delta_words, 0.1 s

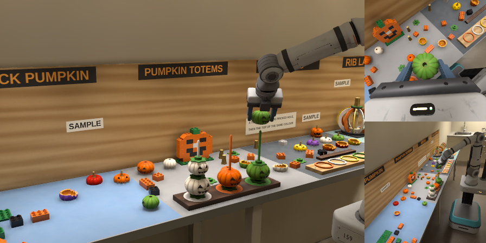R 275 281 1322, 3 80 59, 100 1 -6, 66. Base. Camera 1334, 0 22 98, 100 -1 0

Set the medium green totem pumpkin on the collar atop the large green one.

R down 9 near 3 tipaway 0 close 5
